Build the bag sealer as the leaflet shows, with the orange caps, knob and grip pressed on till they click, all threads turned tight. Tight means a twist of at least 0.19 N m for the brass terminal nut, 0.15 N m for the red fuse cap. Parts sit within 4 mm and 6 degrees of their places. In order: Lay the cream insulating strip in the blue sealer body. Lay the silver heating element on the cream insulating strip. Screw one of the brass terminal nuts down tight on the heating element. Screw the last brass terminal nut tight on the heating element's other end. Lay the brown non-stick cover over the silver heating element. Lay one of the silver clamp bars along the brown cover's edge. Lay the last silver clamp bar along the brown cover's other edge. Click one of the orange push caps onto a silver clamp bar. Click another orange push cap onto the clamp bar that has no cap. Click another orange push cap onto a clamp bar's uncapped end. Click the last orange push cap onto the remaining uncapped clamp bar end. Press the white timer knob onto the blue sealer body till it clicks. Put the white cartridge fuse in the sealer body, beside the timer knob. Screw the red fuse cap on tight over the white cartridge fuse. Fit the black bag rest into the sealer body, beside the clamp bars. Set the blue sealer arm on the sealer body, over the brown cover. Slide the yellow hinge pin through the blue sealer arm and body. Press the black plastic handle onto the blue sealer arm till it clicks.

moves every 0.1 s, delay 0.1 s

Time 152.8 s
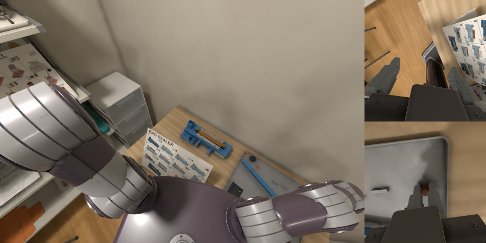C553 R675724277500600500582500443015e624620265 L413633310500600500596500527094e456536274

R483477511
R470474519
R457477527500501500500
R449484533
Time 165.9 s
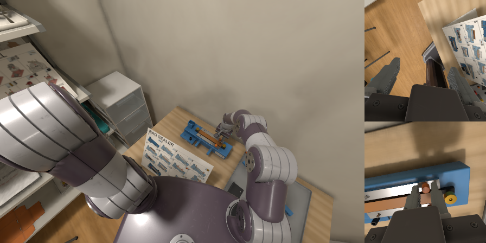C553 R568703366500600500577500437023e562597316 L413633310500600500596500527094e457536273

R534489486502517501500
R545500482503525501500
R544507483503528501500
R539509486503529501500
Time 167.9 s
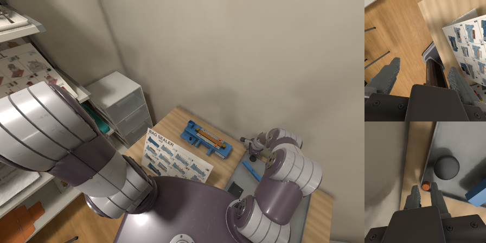C553 R616722348503599513476514404023e591610305 L413633310500600500596500527094e457536274

R500505499
hold
R498499495
R497499492
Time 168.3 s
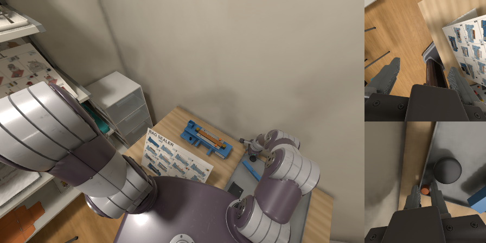C553 R616723348503599514476514404023e591611305 L413633310500600500596500527094e457536274

R497499491
R497499491
R497500491
R498499492
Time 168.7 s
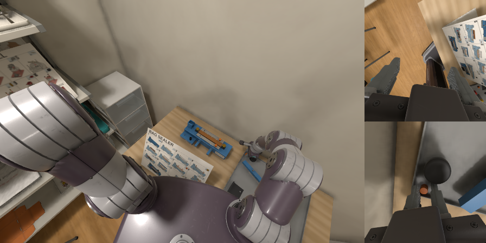C553 R615723344504599514476514404023e591609304 L413633310500600500596500527094e457536274

hold
hold
R500498500
R501495502
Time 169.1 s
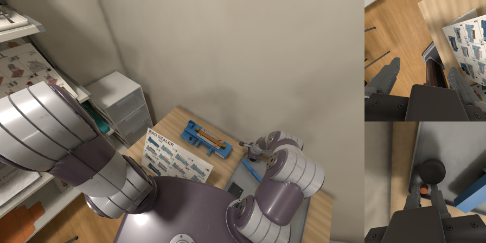C553 R615723343503599514476514404023e591609304 L413633310500600500596500527094e457536274

R501485502
R500477500500502500500
R499482499497511502500
R499492499494520504500
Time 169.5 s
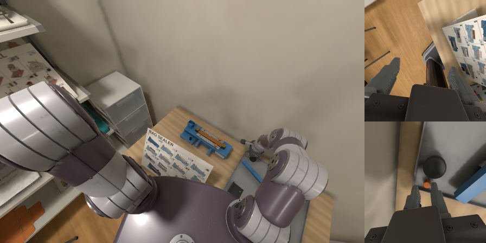C553 R615716344503599512469513406023e591603304 L413633310500600500596500527094e457536274

R499497499493523504500
R500498500493522503506
R500498500495517502500
R500498500497511501500
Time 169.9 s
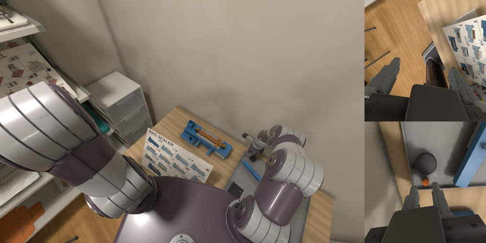C553 R615715344501600502441502419029e591604306 L413633310500600500596500527094e457536273

R499498499498506500500
hold
hold
hold
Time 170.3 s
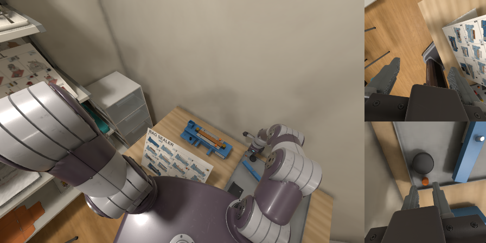C553 R615715344501600500437500423029e591604307 L413633310500600500596500527094e457536274

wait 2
R500508499
R500517499
R500517499
R500513499
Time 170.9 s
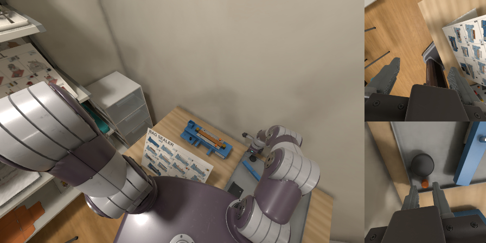C553 R615720344500600500437500423029e591609308 L413633310500600500596500527094e457536274

R500510500501500500500
R500507500
R500503499
R500500499500500500471
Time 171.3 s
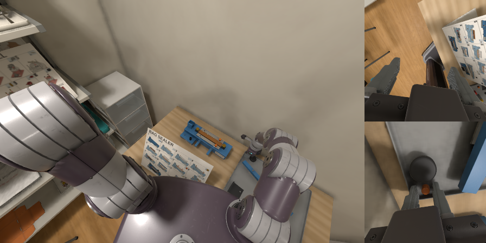C553 R615724344500600500437500423029e591613308 L413633310500600500596500527094e457536274

hold
hold
hold
R500498499
R500491499
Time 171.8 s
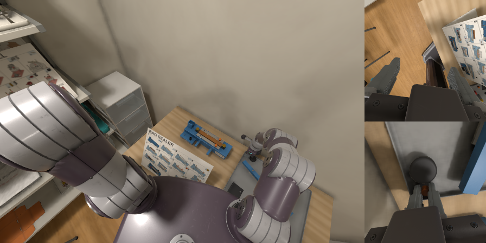C553 R615724344500600500437500423015e592613308 L413633310500600500596500527094e457536274

R499481499500499500500
R495469501500496500500
R489460504500492500500e489469495
R473461509499486500500e480469499 Le500501499
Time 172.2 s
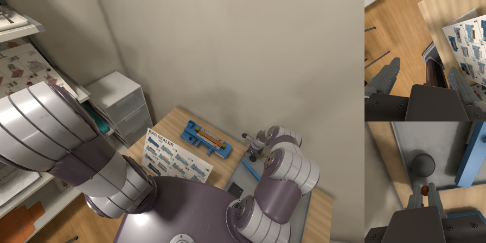C553 R614715345501600501440501420015e589602306 L413633310500600500596500527094e456535274

R457469515499480501500
R448478519499474501500
R447486519499472501500
R448491519500470501500
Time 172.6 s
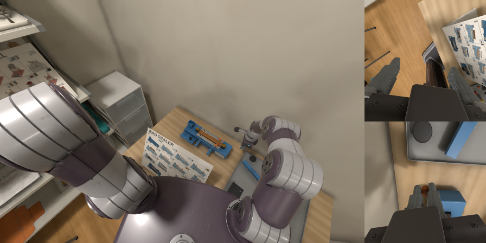C553 R596702352501600500469501405015e576593310 L413633310500600500596500527094e457536274

R451495517500469501500
R454495516500469501500
R454495517500469501500
R453495517500469501500
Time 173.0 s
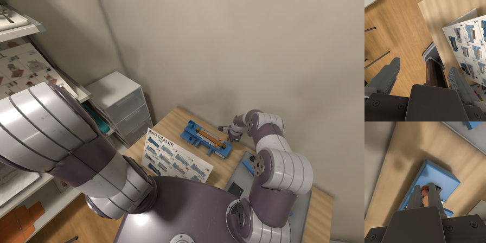C553 R575700359501600500514500401015e564592313 L413633310500600500596500527094e457536273

R452496517500469501500
R448495519501469501500
R445497520500471500500
R446501520500475500500
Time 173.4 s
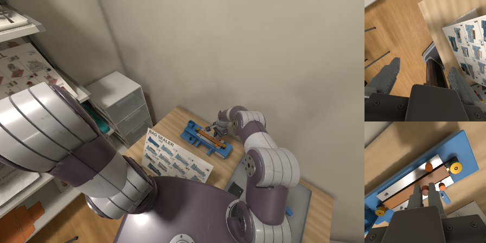C553 R553698368501600500557500417015e551595317 L413633310500600500596500527094e457536273

R450505518500480501500
R463510513501485501500
R479513507501491501500
R492509502501496501500
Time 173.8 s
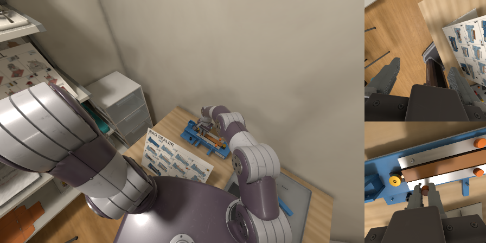C553 R535701374501600500576499436015e543603320 L414633310500600500596500527094e458536273

hold
R500499499
R500499499
R500500499
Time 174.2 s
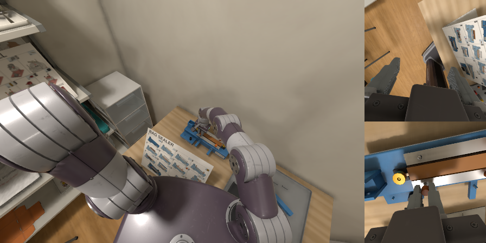C553 R533703375500600501578500437015e542604321 L413633310500600500596500527094e457536273

R500503499
R501505499
R501508499
R501510499
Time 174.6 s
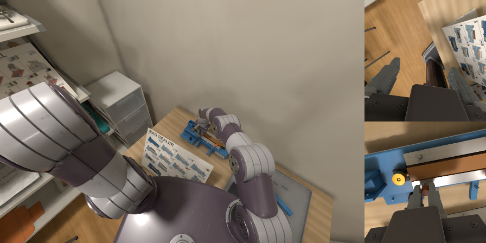C553 R533705375500600500578500437015e542606321 L413633310500600500596500527094e457536273

R501511499
R500510499
R500507499
R500505499
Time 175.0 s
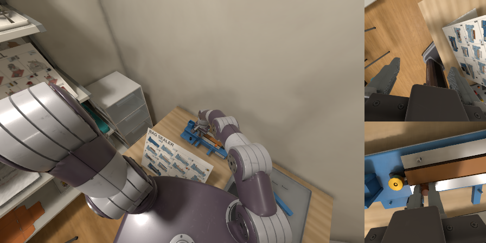C553 R533708376500600501578500437015e542609322 L413633310500600500596500527094e457536274

R500501499
R500497499
R500496499
hold
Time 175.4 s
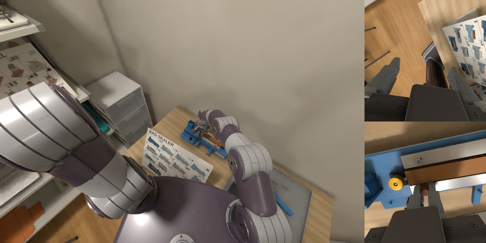C553 R533708375500600500578500437015e542607321 L413633310500600500596500527094e457536273

hold
R500496499500499500510
R500496499500499500508
R500498498500500500500
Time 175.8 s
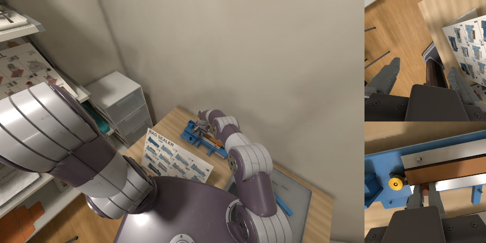C553 R533707375500600501578500438025e542607321 L413633310500600500596500527094e457536273

hold
R502492498
R504477497500499500500
R514473486500497500506
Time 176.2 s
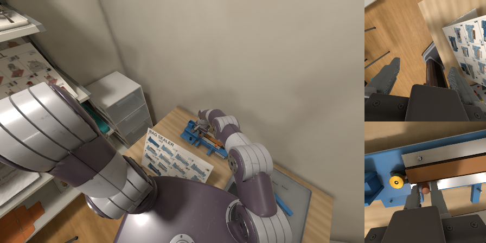C553 R534705375500600501578500438023e542603320 L413633310500600500596500527094e457536273

R530481468500493500500
R541492456500490500500
R545499452499489500500e525476479
R546503451499487500500e526483478
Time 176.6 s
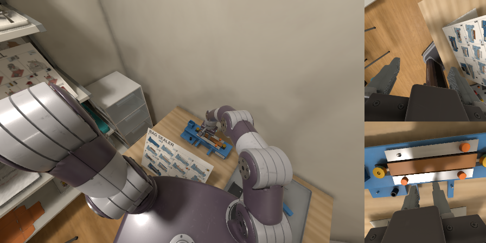C553 R547698361500600502585501447029e551589312 L414633310500600500596500527094e457536273

R544505450499486499500
R542505449499484499500
R542505447499482499500
R541505446499481499500
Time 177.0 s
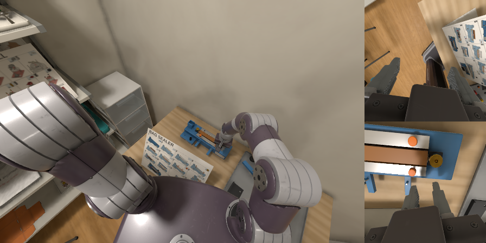C553 R565701340500600501594501467029e562583303 L413634310500600500596500527094e457536274

R539506445499480499500
R537506445499481499500
R535505444499484499500
R533505443499494499500
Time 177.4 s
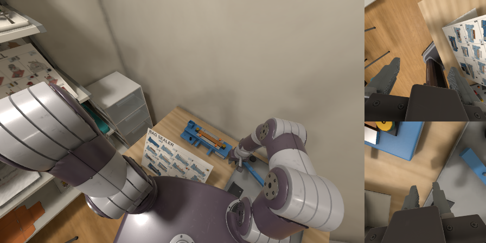C553 R582704317500600501600500495029e574581294 L413634310500600500596500527094e457536274

R531505441499508499500
R529505441499519500500e528501468
R527506440499525500500e522504459 Le501500499
R527506440499528499500e521505457
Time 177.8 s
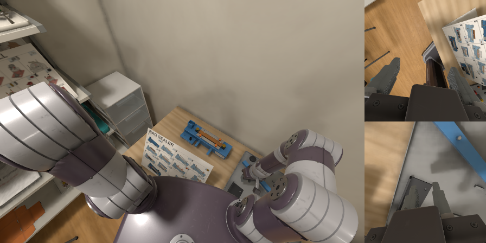C553 R595706292499600501598501480029e586581279 L413633310500600500596500527094e457536274

R525506438499528499500e523505458
R522507440499525500500e524506457
R522508442500522500500e524508455
R519510452500516500500e517510459 Le500501499
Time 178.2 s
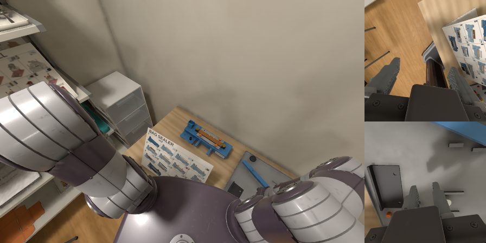C553 R605709266500600500583500444029e601583261 L413633310500600500596500527094e457535274

R515511467500511500500
R510507481499506500500
R505502492
R502499499500501499500
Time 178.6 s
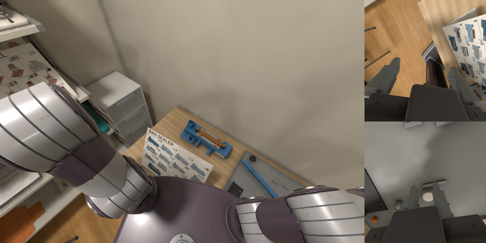C553 R610713254500600500574501433029e603587253 L413633310500600500596500527094e457536274

hold
hold
hold
hold
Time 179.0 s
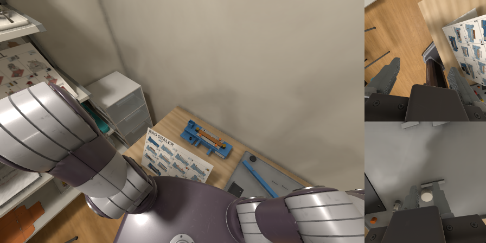C553 R610713254500600500574500433029e602586253 L413633310500600500596500527094e457536274

hold
R501500501
hold
hold
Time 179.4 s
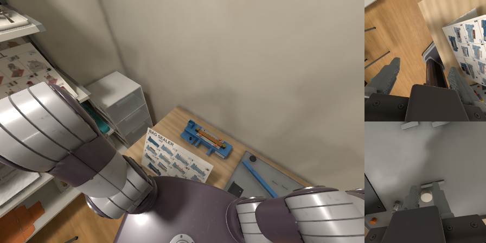C553 R611713254500600500574500432029e603586253 L413633310500600500596500527094e457536274

hold
B500501500
B500507500
B500519500
B500533500
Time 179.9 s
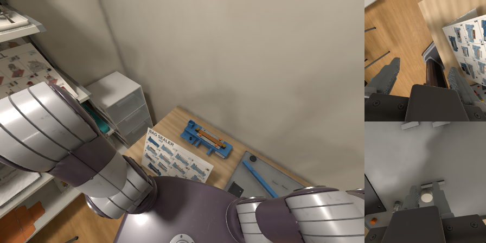C553 R610713254500600500574500432029e600587254 L413632310499600500596500527094e454536275

B500545500
B500554500
B500560500
B500561500
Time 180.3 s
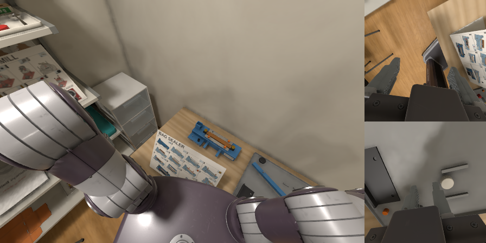C553 R610713254500600500574500433029e599586254 L413633310500600500596500527094e453536275

B500559500
B500555500
B500546500
B500536500
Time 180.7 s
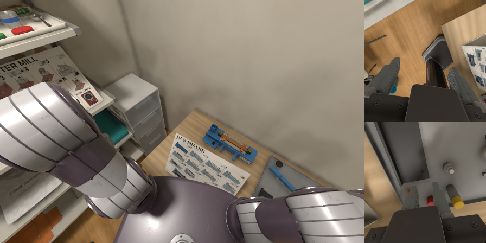C553 R611713254501600500574500432029e602587253 L414633310500600500596500527094e456536274

B500524500
R503501499
hold
hold
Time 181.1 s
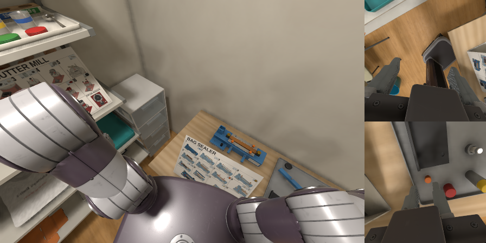C553 R612712253501600500574500432029e606587252 L414633310500600500596500527094e460536273

hold
hold
hold
hold
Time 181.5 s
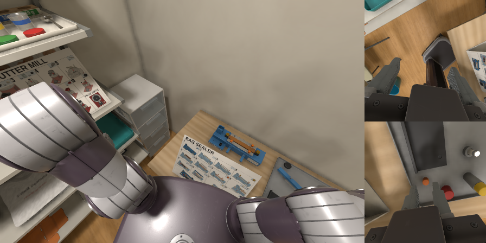C553 R611713254500600500574500432029e604586253 L413633310500600500596500527094e457536274

hold
hold
R500510498
R500520497e495522497 Le500499500
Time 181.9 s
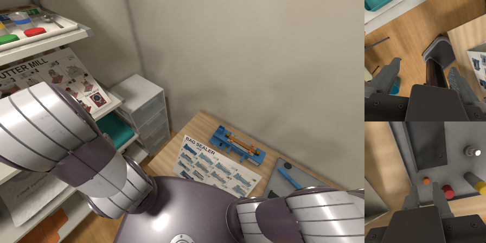C553 R611713254500600500574500432029e604588253 L413633310500600500596500527094e457536274

R500522498e492524498 Le500498500
R500518500
R500514500
R500509500
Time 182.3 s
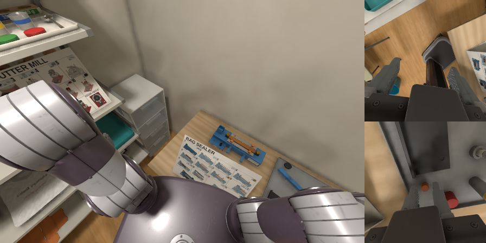C553 R611723253500600500574500432029e604597252 L413633310500600500596500527094e457535274

R500504500
R499501500500500500471
hold
hold
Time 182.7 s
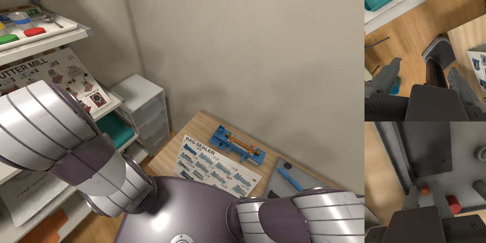C553 R611725253500600500574500432015e604598252 L413633310500600500596500527094e457535274

hold
R500498500
R500492501
R500484503500499500500
